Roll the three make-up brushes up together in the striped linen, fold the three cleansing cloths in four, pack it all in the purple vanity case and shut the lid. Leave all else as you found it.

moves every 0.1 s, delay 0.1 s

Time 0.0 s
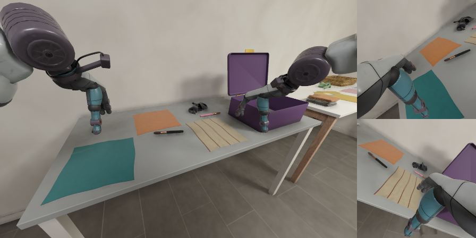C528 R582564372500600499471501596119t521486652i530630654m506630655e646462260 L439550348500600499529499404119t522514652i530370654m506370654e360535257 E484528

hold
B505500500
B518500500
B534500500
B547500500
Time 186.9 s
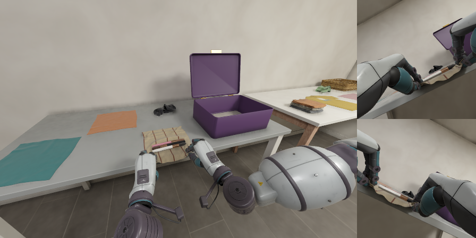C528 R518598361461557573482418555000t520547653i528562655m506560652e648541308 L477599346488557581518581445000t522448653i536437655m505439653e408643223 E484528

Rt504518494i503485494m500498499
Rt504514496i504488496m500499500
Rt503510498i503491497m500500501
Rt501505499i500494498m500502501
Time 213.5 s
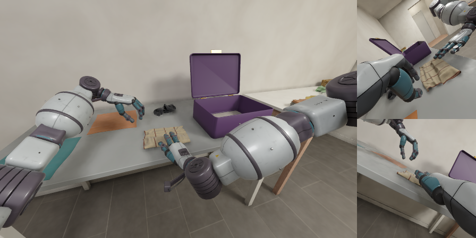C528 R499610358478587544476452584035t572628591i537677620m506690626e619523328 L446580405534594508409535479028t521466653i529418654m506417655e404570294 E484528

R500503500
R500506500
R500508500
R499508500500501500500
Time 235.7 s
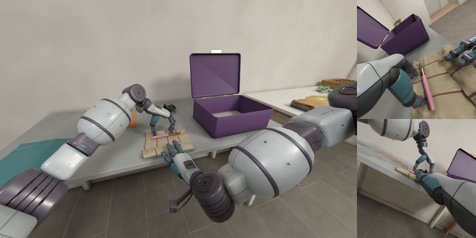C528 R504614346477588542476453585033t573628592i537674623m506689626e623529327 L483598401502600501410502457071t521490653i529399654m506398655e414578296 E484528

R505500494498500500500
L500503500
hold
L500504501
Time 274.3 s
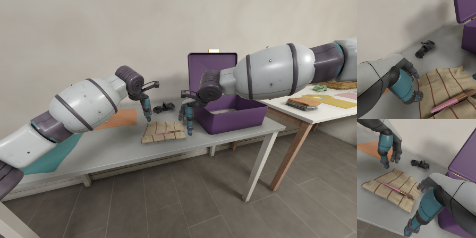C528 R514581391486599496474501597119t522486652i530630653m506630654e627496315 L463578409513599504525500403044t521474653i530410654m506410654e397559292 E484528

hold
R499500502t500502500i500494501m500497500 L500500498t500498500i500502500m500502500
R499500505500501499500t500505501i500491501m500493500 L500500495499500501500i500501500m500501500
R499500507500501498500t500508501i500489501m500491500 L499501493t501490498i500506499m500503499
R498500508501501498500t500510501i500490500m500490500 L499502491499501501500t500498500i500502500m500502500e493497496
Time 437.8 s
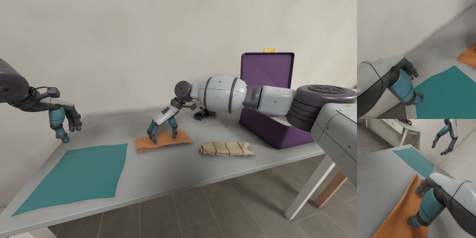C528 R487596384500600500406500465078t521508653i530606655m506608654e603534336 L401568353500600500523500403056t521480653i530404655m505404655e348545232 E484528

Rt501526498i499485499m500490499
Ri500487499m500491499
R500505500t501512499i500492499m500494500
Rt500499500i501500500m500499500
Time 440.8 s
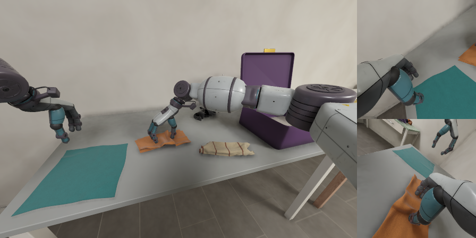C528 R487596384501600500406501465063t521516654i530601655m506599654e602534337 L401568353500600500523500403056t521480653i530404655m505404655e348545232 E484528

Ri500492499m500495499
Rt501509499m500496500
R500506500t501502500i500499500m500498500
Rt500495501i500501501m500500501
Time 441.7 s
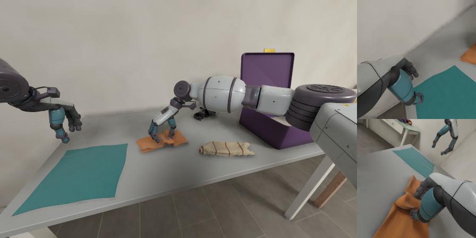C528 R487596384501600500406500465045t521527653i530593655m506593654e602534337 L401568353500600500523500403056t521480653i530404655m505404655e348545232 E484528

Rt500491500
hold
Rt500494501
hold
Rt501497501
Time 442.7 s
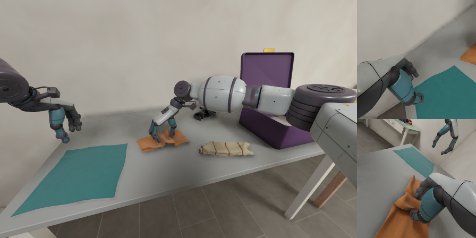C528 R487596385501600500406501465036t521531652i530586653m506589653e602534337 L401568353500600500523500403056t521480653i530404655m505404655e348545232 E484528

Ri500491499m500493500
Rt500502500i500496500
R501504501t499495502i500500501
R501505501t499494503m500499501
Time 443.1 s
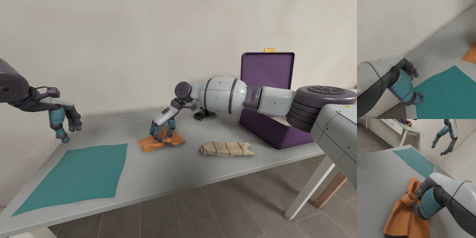C528 R487597384499600500406499465012t523546649i530576652m506581652e603535336 L401568353500600500523500403056t521480653i530404655m505404655e348545232 E484528

Rt499493502i500503501m500500501
R501506501t499490503i500505502m500502501
Rt499487503i500507502m500503501
Rt499487504i500507502m500504502
Rt499487503i500507501
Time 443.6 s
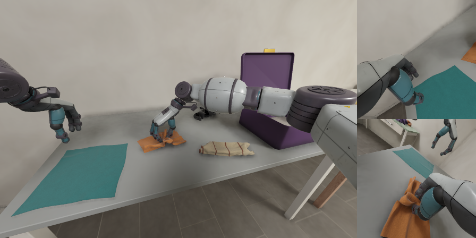C528 R487597384499600500406498465018t522542650i529579653m506582653e603535337 L401568353500600500523500403056t521480653i530404655m505404655e348545232 E484528

Rt499487503i501506501m500502501
Rt499487503
Rt500487503
Rt500487502
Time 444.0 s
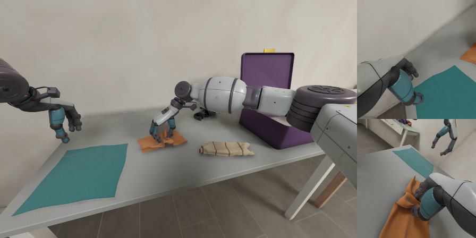C528 R486596384499600500406499465028t521536652i530586655m506584655e603534337 L401568353500600500523500403056t521480653i530404655m505404655e348545233 E484528

Rt500488502i500499500
Rt500493502m500498500
R502508501t500499500m500499499
R502507501500500500500t501506499i499495499m500497499
Rt502514497i499490498m500495499
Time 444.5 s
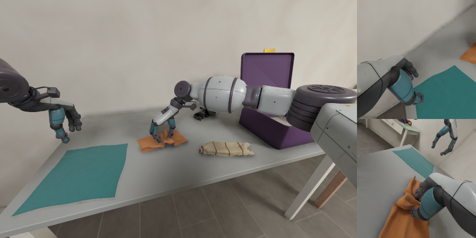C528 R487596384500600500406500465031t521533653i530585655m506584655e603534337 L401568353500600500523500403056t521480653i530404655m505404655e348545233 E484528

R500506501t502520494i499486496m500493498
Rt502522493i500487496m500492498
Rt502515495i500490497m500494498
Rm500496499
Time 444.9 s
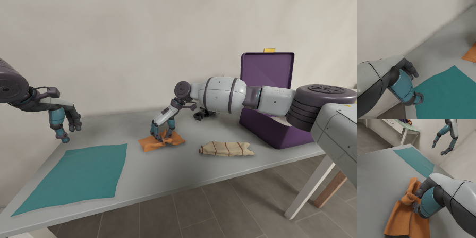C528 R487597384500600500406500465003t523551649i529573652m506576652e603534336 L401568353500600500523500403056t521480653i530404655m505404655e348545232 E484528

R501504500t501510497i500493498m500497500
R501505500t501511497i500492498m500496500
Rt501511496i500491497
Rt501512496i500490497m500495499
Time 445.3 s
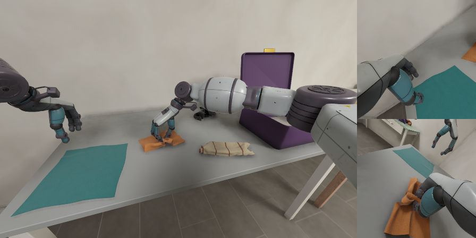C528 R487597384499600500406499465001t523552649i530573652m506573652e603534336 L401568353500600500523500403056t521480653i530404655m505404655e348545232 E484528

R500506500499499500500i500489497
Rt501513496m500495499
Rt501514495i499488497
Ri499488496m501495498
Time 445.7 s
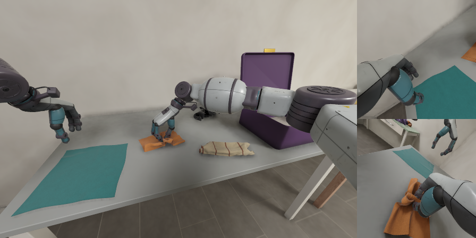C528 R487597384499600499406498465000t523552650i530572653m506572653e603535337 L401568353500600500523500403056t521480653i530404655m505404655e348545232 E484528

R501506500500500500500t501515494m501494498
Ri500487496
hold
R500506501500500500500t502516494
Ri500487495
R501506501499500500500t501517494m500494498
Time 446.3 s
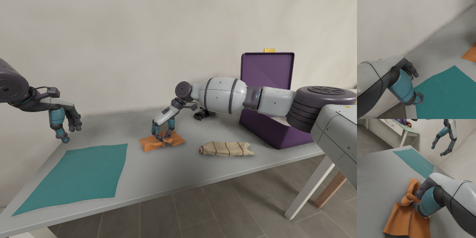C528 R487597384498600499406498465000t523551650i530571654m506571653e603535336 L401568353500600500523500403056t521480653i530404655m505404655e348545232 E484528

hold
R501506500500500500500i499486495
Rt501517493
hold
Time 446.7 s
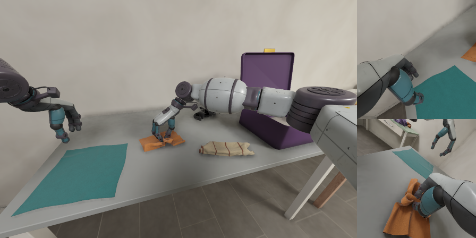C528 R487597384497600499406497465000t523552651i530572654m506571653e603535336 L401568353500600500523500403056t521480653i530404655m505404655e348545232 E484528

hold
R500499501
R500496500500500499500
R499489500501501498500m500494498
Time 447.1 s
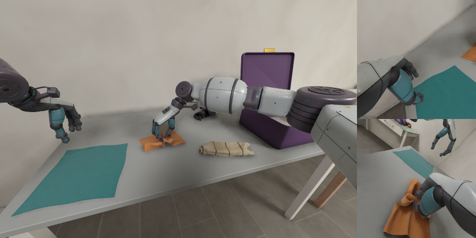C528 R487596384498600499406497465000t523551651i529572654m506570653e603535336 L401568353500600500523500403056t521480653i530404655m505404655e348545232 E484528

R499483499501501498500t501518493
R500478499
R500479500i500485495
R500479501m500494497
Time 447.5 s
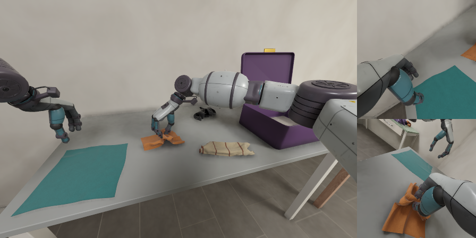C528 R487589384500600500406500466000t523551651i529572654m506570654e603531336 L401568353500600500523500403056t521480653i530404655m505404655e348545232 E484528

R500480500
R500480500t502519492i499485494m501493497
R500479500
R500480500
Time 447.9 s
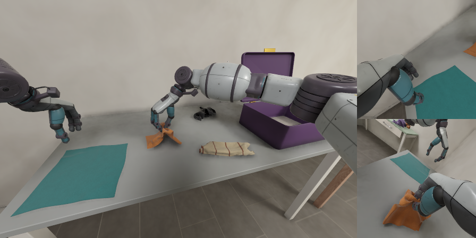C528 R487580384499600500406499466000t523551651i530571654m506569653e603527336 L401568353500600500523500403056t521480653i530404655m505404655e348545232 E484528

R500480500
R500479500
R500480500
R500482500e498495500
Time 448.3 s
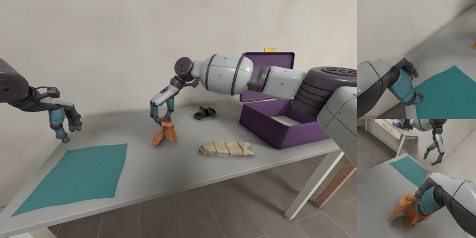C528 R487571384499600500406499466000t523551651i529571654m507569653e603523335 L401568353500600500523500403056t521480653i530404655m505404655e348545232 E484528

R500484500
R500488500
R500491500
R500496500
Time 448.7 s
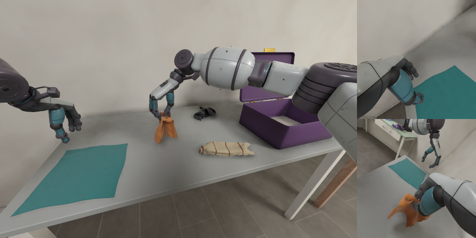C528 R487565384499600500406499466000t523551651i529571654m507569653e602520335 L401568353500600500523500403056t521480653i530404655m505404655e348545232 E484528

hold
R501500500
hold
hold
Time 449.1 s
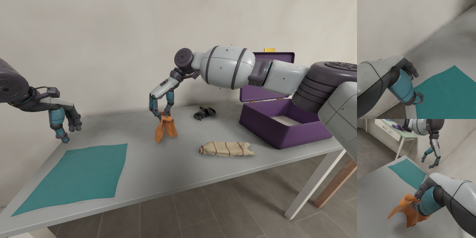C528 R487564384500600500406499466000t523551651i529571654m507569653e602520335 L401568353500600500523500403056t521480653i530404655m505404655e348545232 E484528

hold
hold
hold
hold
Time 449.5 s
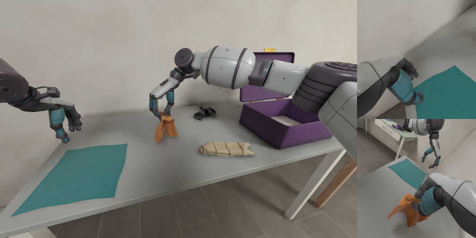C528 R487564384500600500406499466000t523551651i529571654m507569653e602520335 L401568353500600500523500403056t521480653i530404655m505404655e348545232 E484528

hold
hold
hold
hold
hold
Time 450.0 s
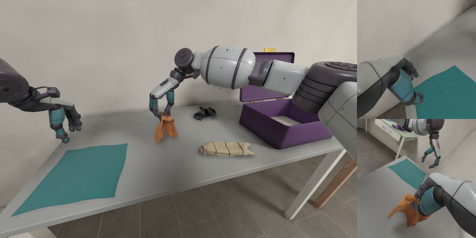C528 R487564384500600500406499466000t523551651i529571654m507569653e602520335 L401568353500600500523500403056t521480653i530404655m505404655e348545232 E484528

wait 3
R500498499500503500500
R501497498500507500500
R503495497500512500500
R504493496500515500500
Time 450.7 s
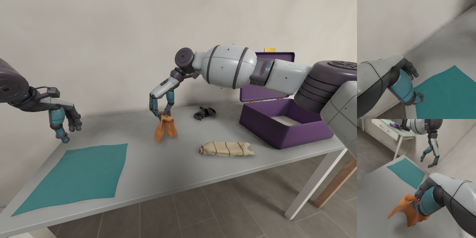C528 R487564384500600500405500470000t523551651i529571654m507569653e604519334 L401568353500600500523500403056t521480653i530404655m505404655e349545232 E484528

R504493496500516500500
R504494496500516500500
R503495496500516500500
R504495495500516500500
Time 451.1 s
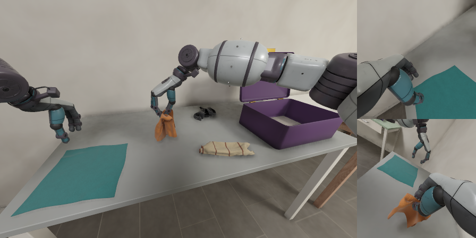C528 R489561382500600500400500493000t522551651i529571654m507569653e610514331 L401568353500600500523500403056t521480653i530404655m505404655e348545232 E484528

R504497494500516500500e515491490
R504498495501516500500e513492491
R503499495501516500500
R503499495500516501500
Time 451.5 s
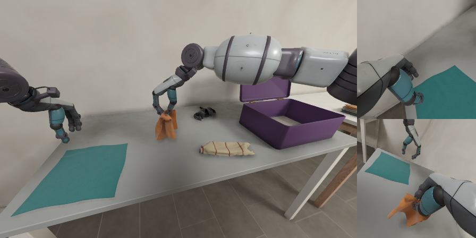C528 R490560380501600500401501517000t522551651i529571654m507569653e616510327 L401568353500600500523500403056t521480653i530404655m505404655e348545232 E484528

R504499494500516501500
R504500494500516500500
R503500494500516500500
R503500494500516500500
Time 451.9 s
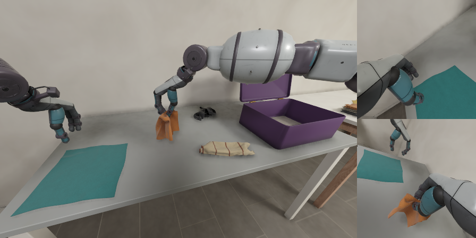C528 R492560378500600500408500539000t522551651i529571654m507569653e620504323 L401568353500600500523500403056t521480653i530404655m505404655e348545232 E484528

R504500494500516500500
R504500494500516500500
R503500493500517500500e502491495
R503500493500517500500e500491496
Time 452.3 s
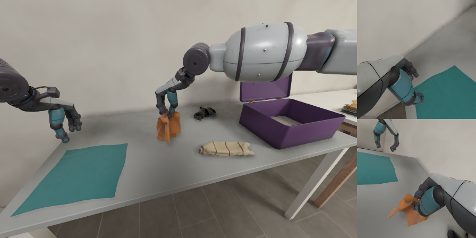C528 R494560376500600500420500560000t522551651i529571654m507569653e622499319 L401568353500600500523500403056t521480653i530404655m505404655e348545232 E484528

R503500493500516500500
R504500493500516499500
R504500493500516499500
R503500493500516500500
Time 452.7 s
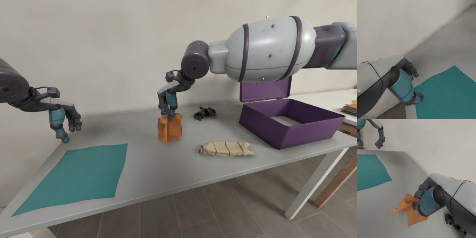C528 R495560373500600500437500578000t522551651i529571654m507569654e622495317 L401568353500600500523500403056t521480653i530404655m505404655e348545232 E484528

R503501493500516500500
R503501492500516499500
R503501493500514499500
R502501494500513500500e494495501
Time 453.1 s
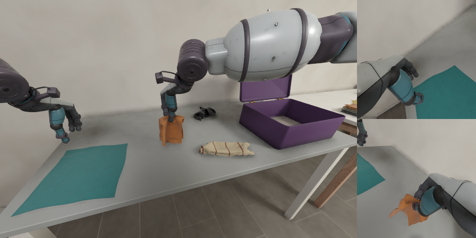C528 R497560370500600500457500590000t522551651i529571654m507569654e619490316 L401568353500600500523500403056t521480653i530404655m505404655e348545232 E484528

R502501495500510500500i500485494
R501501496500507499500
R501500498500504499500
hold
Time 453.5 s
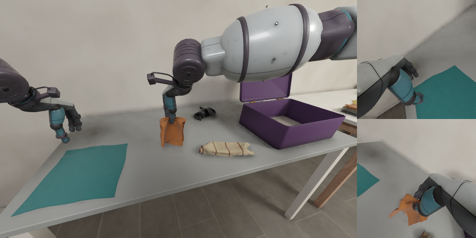C528 R498561368500600500471500596000t522551651i530571654m507569654e617488316 L401568353500600500523500403056t521480653i530404655m505404655e348545232 E484528

hold
hold
hold
hold
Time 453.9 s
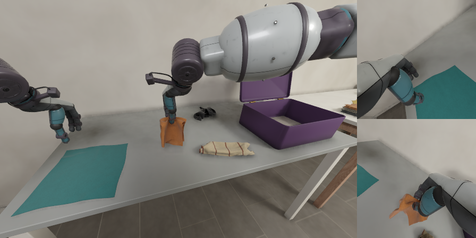C528 R498561367501600500473500596000t522551651i530571654m507569654e617487316 L401568353500600500523500403056t521480653i530404655m505404655e348545232 E484528

hold
R500500501
B499501500
R501500502 B499502500
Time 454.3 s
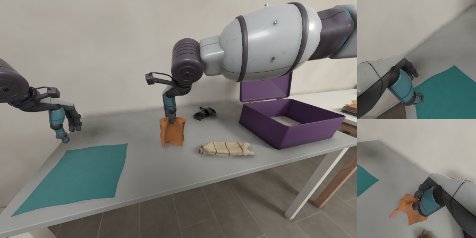C528 R498561368501600500473500596000t522551651i530571654m507569654e617487316 L401568353500600500523500403056t521480653i530404655m505404655e348545232 E484528

R502500502 B498503499
R502500502 B498503499
R502500503 B498504499
R503500504 B497505500
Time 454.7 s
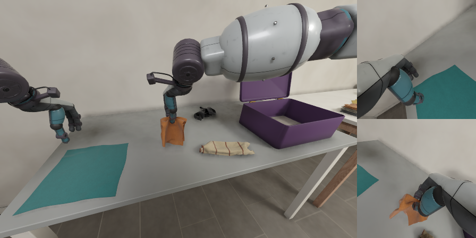C528 R498561368501600500473500596000t522551651i530571654m507569654e617488316 L401568353500600500523500403056t521480653i530404655m505404655e348545232 E484528

R503500505 B497506499
R503500504 B496506499
R503499505500499500500 B496507499
R505500506 B495507499
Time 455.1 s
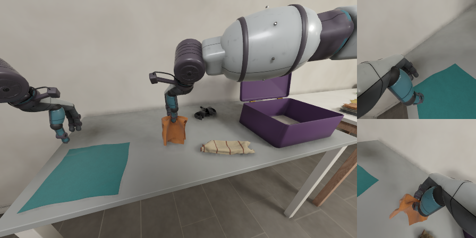C528 R500561370501600500472500596000t522551651i530571654m507569654e618488316 L401568353500600500523500403056t521480653i530404655m505404655e349545232 E484528

R505500507 B495508498
R504500507 B495508498
R504500508 B495509499
R505500508 B494510499
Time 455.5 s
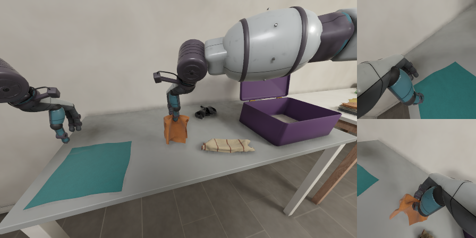C528 R501561373501600500472501596000t522551651i530571654m507569654e619489316 L401568353500600500523500403056t521480653i530404655m505404655e348545232 E484528

R506500508 B493511498
R506499508 B493511498
R507499510501499500500 B493511498
R507500511 B493512498
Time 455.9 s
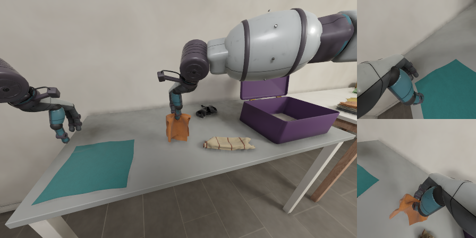C528 R504561377501600500472501596000t522551651i530571654m507569654e621490316 L401568353500600500523500403056t521480653i530404655m505404655e348545232 E484528

R507501511 B493512498
R507500510 B493512498
R507500511 B492513498
R508500511e504507501 B491514497
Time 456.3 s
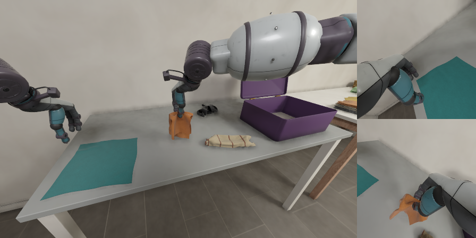C528 R507561381501600500471500596000t522551651i530571654m507569654e622491315 L401568353500600500523500403056t521480653i530404655m505404655e349545232 E484528

R507500511500499500500 B491514497
R508500512 B492514498
R508500513 B492514498
R508500512 B491515497
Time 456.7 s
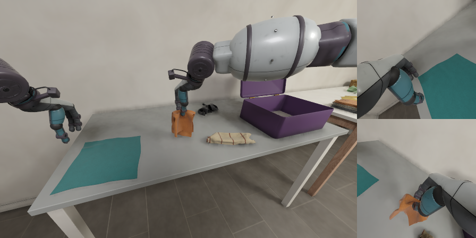C528 R510561386501600500470500595000t522551651i530571654m507569654e624494316 L401568353500600500523500403056t521480653i530404655m505404655e348545232 E484528

R508499512 B491515497
R508499512 B491515498
R508500512500499500500 B491515498
R508501513 B490515497
